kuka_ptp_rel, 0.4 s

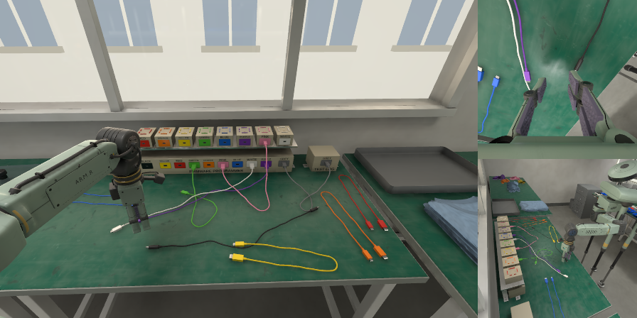R joints -92 105 92 90 -104 -89 -128, 601 404 78, -3 3 -100, -77 -64 1, 40. Torso joints 596. Base. Camera 243 22 566, 82 21 -54, 25 -97 0

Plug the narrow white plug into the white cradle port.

PTP_REL {A1 6.87, A2 -1.68, A3 3.59, A4 -18.48, A5 1.10, A6 -1.97, A7 0.96}
